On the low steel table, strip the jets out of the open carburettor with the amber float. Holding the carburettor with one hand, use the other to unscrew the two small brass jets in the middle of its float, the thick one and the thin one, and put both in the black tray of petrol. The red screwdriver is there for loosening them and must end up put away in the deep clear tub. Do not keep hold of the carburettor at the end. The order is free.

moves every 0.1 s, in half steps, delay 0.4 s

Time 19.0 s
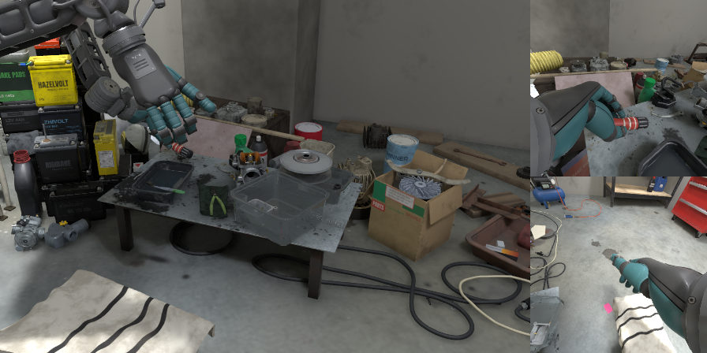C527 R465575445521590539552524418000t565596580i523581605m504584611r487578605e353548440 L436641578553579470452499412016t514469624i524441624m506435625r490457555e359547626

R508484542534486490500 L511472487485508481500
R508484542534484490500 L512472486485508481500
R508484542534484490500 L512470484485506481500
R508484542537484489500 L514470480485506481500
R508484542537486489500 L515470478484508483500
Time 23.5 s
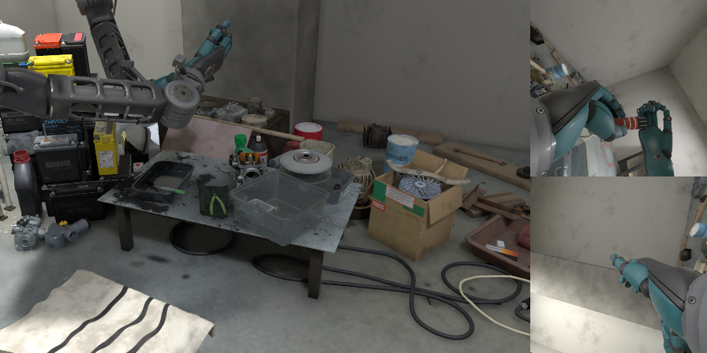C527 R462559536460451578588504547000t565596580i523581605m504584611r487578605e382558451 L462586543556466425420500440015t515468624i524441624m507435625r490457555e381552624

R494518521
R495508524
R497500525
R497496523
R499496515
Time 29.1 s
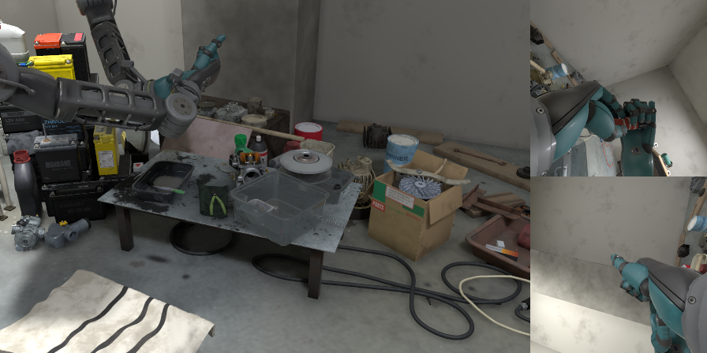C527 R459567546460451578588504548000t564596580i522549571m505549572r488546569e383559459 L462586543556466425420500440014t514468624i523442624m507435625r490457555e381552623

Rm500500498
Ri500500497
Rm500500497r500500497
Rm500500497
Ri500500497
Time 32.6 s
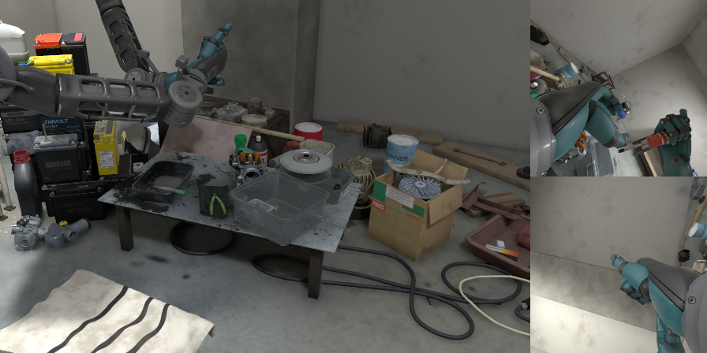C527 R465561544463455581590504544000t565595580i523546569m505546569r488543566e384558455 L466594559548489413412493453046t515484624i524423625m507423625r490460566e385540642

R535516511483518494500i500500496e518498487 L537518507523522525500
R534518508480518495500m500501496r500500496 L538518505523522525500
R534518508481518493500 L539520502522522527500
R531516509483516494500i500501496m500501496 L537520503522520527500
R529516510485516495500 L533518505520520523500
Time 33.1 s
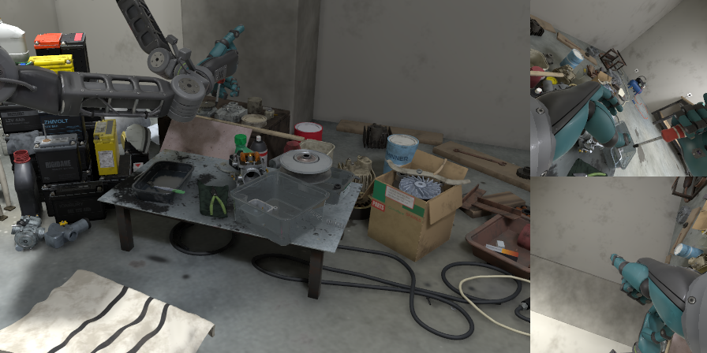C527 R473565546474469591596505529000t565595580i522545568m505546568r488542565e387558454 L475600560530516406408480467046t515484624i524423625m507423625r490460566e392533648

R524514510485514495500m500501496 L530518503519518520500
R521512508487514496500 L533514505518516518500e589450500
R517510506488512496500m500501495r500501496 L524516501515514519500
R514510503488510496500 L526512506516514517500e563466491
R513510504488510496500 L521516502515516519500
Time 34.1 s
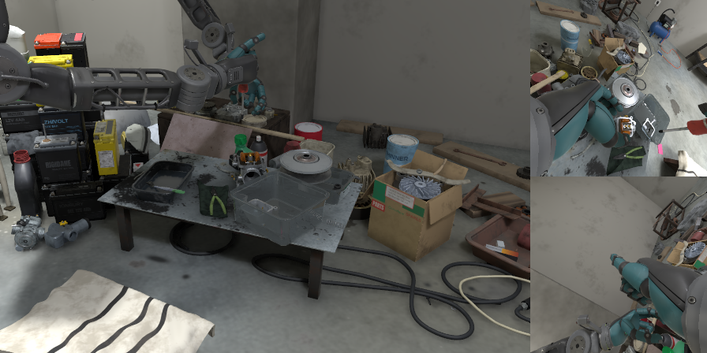C527 R487573550497496600600501503000t565595580i522544568m505544567r488541564e388559457 L490610562486550415414451486046t515484624i524423625m507423625r490460566e422521646

R510526503 L519552494505506507500
R502530501 L505562489
R497528501498500499500 L497564487
R498526499 L496560489
R500520500 L499546493
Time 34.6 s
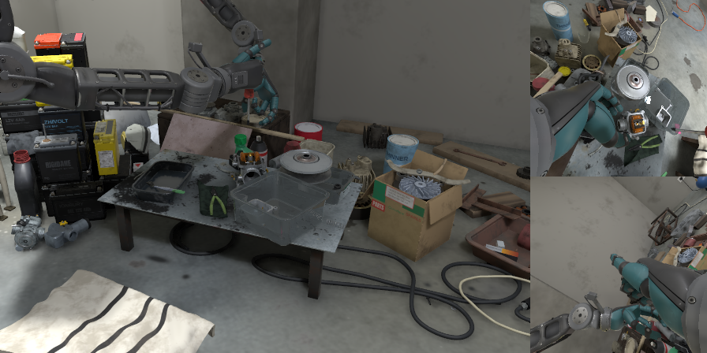C527 R491578551501500600600500499000t565595580i522544568m505544567r488541564e390559462 L496618562464558427422439490046t515484624i524423625m507423625r490460566e432524633

L500522496
hold
hold
hold
hold
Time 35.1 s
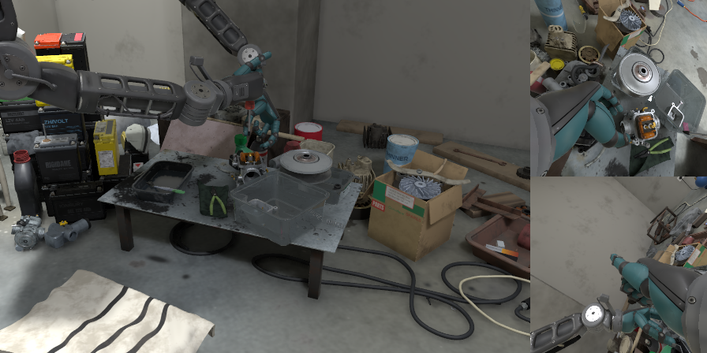C527 R491585551501500600600500499000t565595580i522544568m505544567r488541564e390559466 L496633559463558427422438490046t515484624i524423625m507423625r490460566e431533623

hold
Lt500502501i500497501m499503499
Lt500510501i498488501m498516491
Lt500519500i495479500m498530473
Lt500524499i494480499m500529462
Lt500519498i494484497m501516461
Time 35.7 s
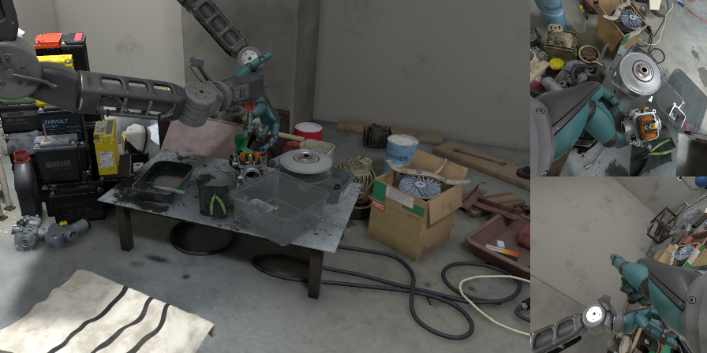C527 R491585551501500600600500499000t565595580i522544568m505544567r488541564e390559466 L496633559463559428422438490046t515484624i524422626m507423625r490460566e431532623

Lt500511498i498491498m501504476
Li498496498m501502492
Lm500501497
hold
hold
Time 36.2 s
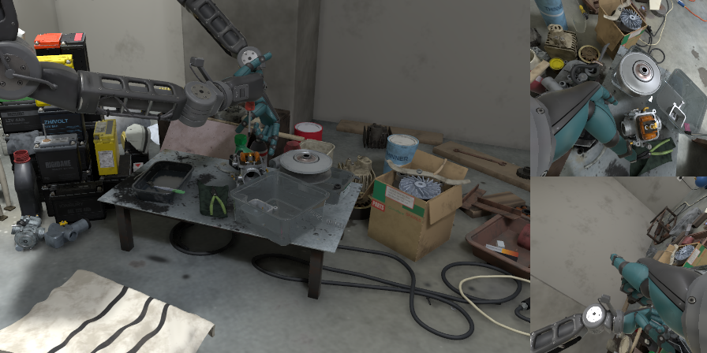C527 R491585551501500600600500499000t565595580i522544568m505544567r488541564e390559466 L496633559463559428422438490070t515511623i517396624m506456578r490460566e431532623

hold
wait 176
Re506498492
Re514498476
Re522498464
Re526496461
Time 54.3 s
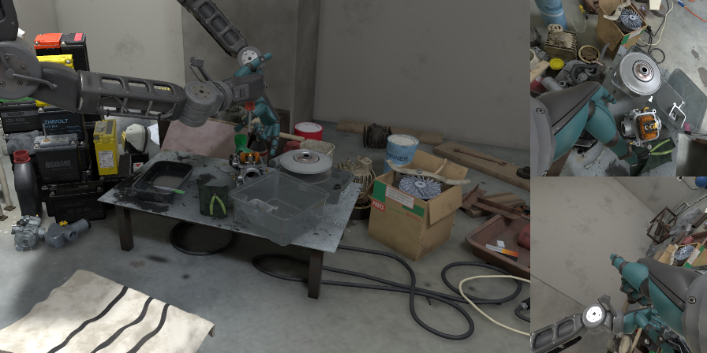C527 R491585551501500600600500499000t565595580i522544568m505544567r488541564e390559466 L496633559463559428422438490071t515512623i516395623m506457575r490460566e431532623

Re526494466
Re524494469
Re523494471
Ri501501496e525494472
R500500500e523494476 Lt500494501i499505502
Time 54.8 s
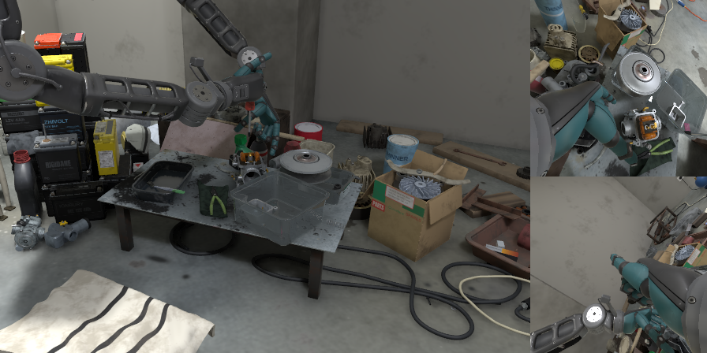C527 R491585551501500600600500499000t565595580i522544568m505544567r488541564e395558458 L496633559464559428422438490071t515512623i516395623m506457575r490460566e431532623

R503502499500502500500e512496490 L501504498t500484501i499519502
R502504501500504500500e496502507 L499506497t500485501
R501506503500504500500i500501496e487506518 L496508496t500488500i500512500
R500508504500506500500e482506522 L496510496t500488500i500510500
R503508504503508499500 L497510496t500492500i500506500
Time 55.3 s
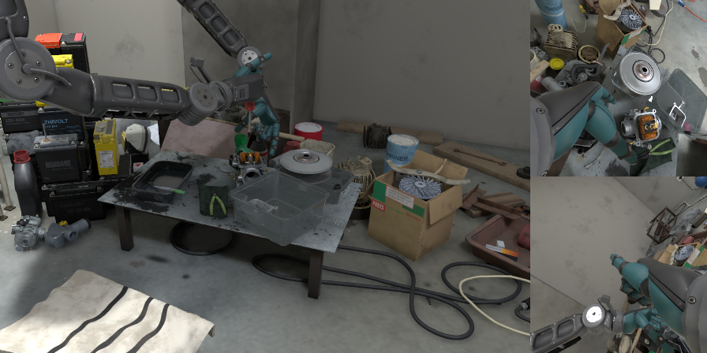C527 R491585551501500600600500499000t565595580i523544567m505544567r488541564e400557452 L496633559464559428422438490061t515505624i515401625m506457575r490460566e431533623

R504508502501510498500 L498508495t500494500i500505500m500500499r500500499
R505510503501510498500 L498510495t500499500i500502500r500499500
R505510503501510498500 L498510495t500497500i500504500
R504512504500512500500 L497510496t500497500r500500501
R504512504500512500500 L498508495t500496500
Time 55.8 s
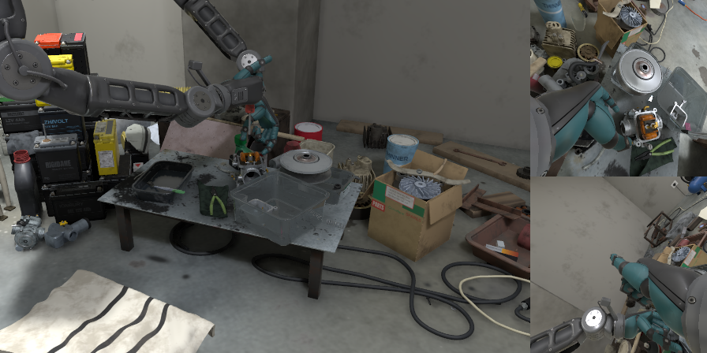C527 R492587552508499600600499492000t565595580i522544567m505544567r488541564e396558458 L495635558463558428422438490035t515488624i515419626m506457575r490460566e431534621

R504512504503512499500 L498508495t500496500i500505500
R504514504503512499500 L498508495t500499500i500501500
R504512504501512498500 L496510494t500499500
R504512504501512498500e493500528 L496512494i500498500
R505512503500512500500 L495512491
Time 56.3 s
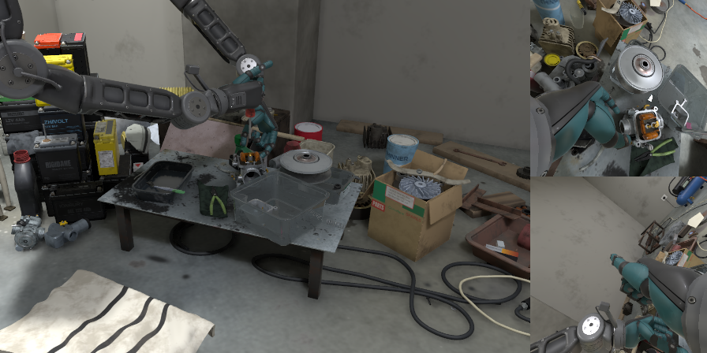C527 R494590553518498598598498482000t565595580i522544567m505544567r488541564e391559467 L494638556463559428422438490029t515484624i515424626m506457574r490460566e431535618

R505512503500510500500 L495512487
R504510502500508500500 L495512487
R503508504501508498500e501498516 L495512491
R503506504501508498500e503498513 L495512491
R503506504500506500500e502498510 L496512489
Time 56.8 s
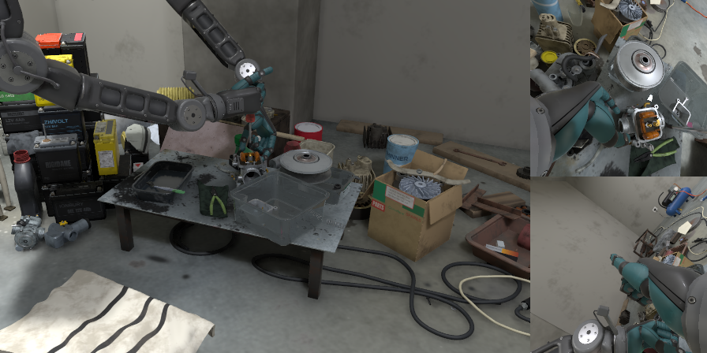C527 R495593554528497596596498472000t565595580i522544567m505544567r488541564e389559475 L493641554463558428422438490028t515483624i515423626m506457574r490460566e431537615

R502506501500506500500e502498510 L496512489
R502504501e500498509 L495512488
R502502501500502500500e501500507 L495510493
hold
R500500500
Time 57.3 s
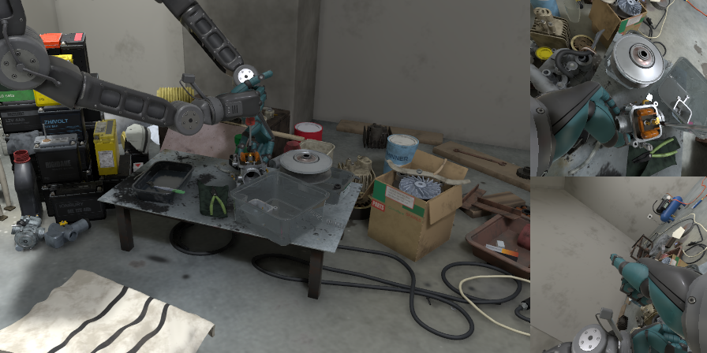C527 R496595554534496594594497466000t565595580i522544567m505544567r488541564e389558479 L492644552463558428422438490028t515483624i515423626m506457574r490460566e430539611

hold
hold
R499504497
R499506497
R499506497
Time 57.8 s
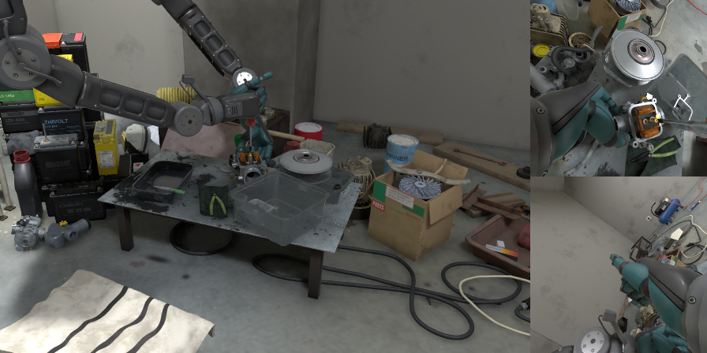C527 R496596554535496594594497465000t565595580i522544567m505544567r488541564e389558480 L491645551463559428422438490028t515483624i515423626m506457574r490460566e430540610

R501504498
R500506500
hold
R500506500
hold
R498508499
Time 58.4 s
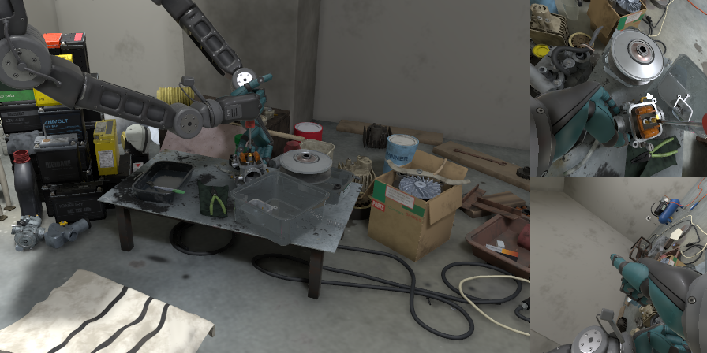C527 R496597554535496594594497465000t565595580i522544567m505544567r488541564e390558480 L491645551463559428422438490028t515483624i515423626m506457574r490460566e430540610

hold
hold
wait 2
Lt500495500i500506500
hold
Lt500495500i500506500
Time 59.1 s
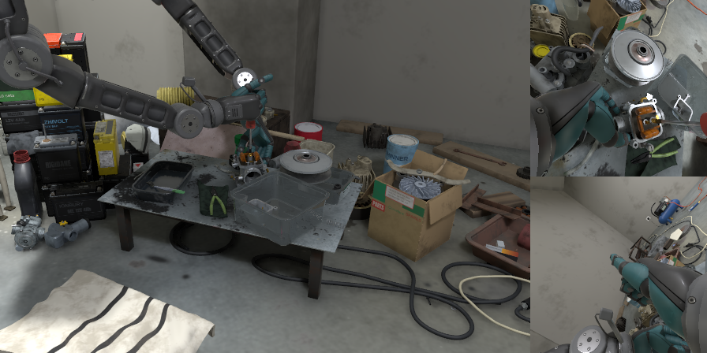C527 R497597554535497594594497465000t566595580i522544567m505544567r488541564e390558480 L492645551463559428422438490028t515483624i515423626m506457574r490460566e430540609

Lt500501500i500506500
Li500506500
Li500506500
Li500506500
Li500506500
Li500507500
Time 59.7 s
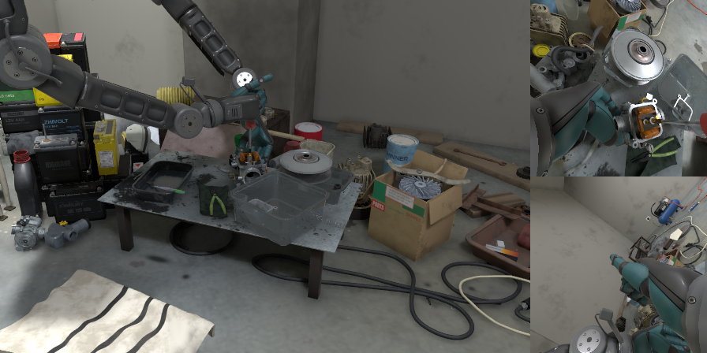C527 R496597554535497594594497465000t566595580i522544567m505544567r488540564e390558480 L491645551463559428422438490022t515482625i515432626m506457574r490460566e430540610

Lt501492499i501507498r500500499
Lt502482497i503513495m500500498r500500497
Lt503474494i504519492m500500497
R498506495 Li503519492m500500497r500500497
Lt503475494i503521492m500500497r500500497
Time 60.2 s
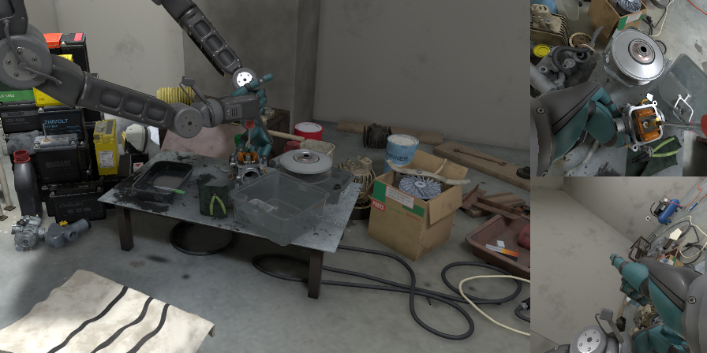C527 R496597554535497594594498465000t566595580i522544567m505544567r488540564e390558480 L491645551463559428422438489021t514484625i515438626m506457574r490460566e430540610

Lt503476495m500500497r500500497
Lt504476495i503521492m500500497r500500497
Lm500500497r500500497
hold
L502500496501500503500m500500497r500499497
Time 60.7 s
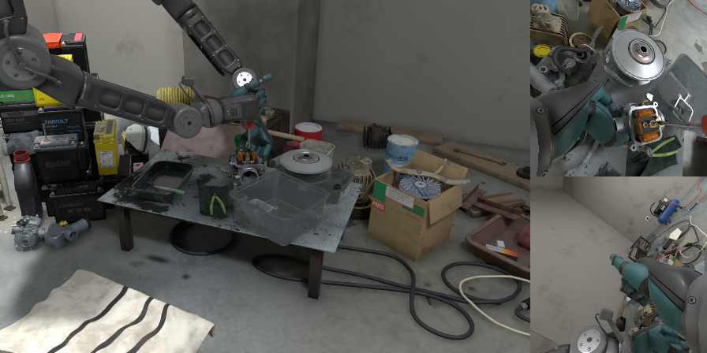C527 R496597554535497594594498465000t566595580i522544567m505544567r488540564e389558480 L491645551463559428422438489018t514481624i518438626m506457570r490460561e430540610

R500508496 L504500496501500507500
L506498496501500507500t505477495m500500497
L506498496502500505500m500499498r500499499
Lt507476495
R497506496 L502500496
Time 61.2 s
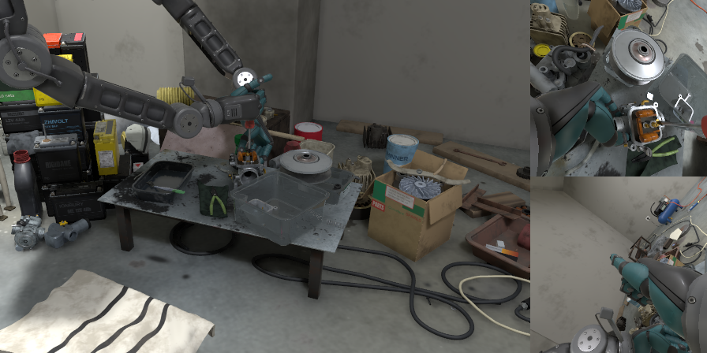C527 R496597554535497594594497465000t566595580i522544567m505544567r488540564e390558480 L492645551462558428423437489018t513481624i517438626m506457565r490459557e431540608

hold
hold
hold
R503494499501500498500 Lt508476494m500499499r500499499
R500492500503500499500
